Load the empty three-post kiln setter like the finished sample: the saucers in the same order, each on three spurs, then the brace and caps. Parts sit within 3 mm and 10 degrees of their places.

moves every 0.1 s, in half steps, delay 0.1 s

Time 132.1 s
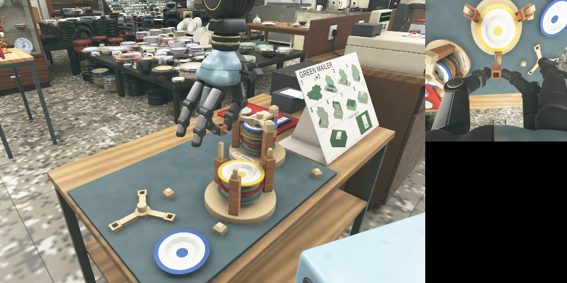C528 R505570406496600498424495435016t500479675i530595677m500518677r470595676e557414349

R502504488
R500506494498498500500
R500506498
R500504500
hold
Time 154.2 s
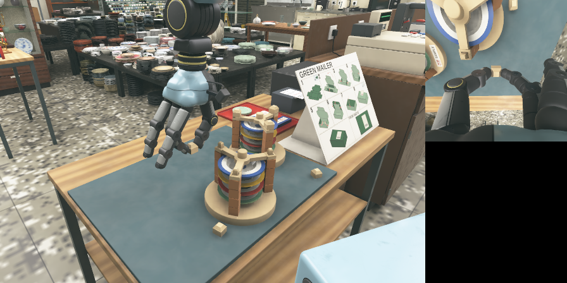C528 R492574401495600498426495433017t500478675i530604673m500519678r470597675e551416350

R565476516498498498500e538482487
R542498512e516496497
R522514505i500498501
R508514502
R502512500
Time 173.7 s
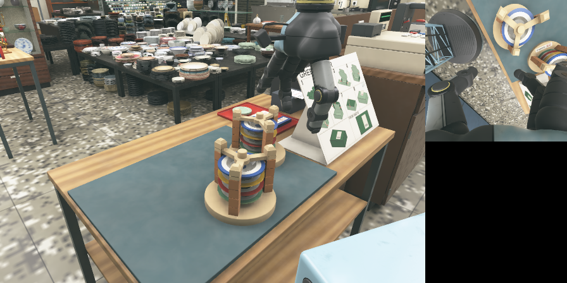C528 R542550379500600501477500597079t500448676i530622659m500550678r470625657e566394308

done
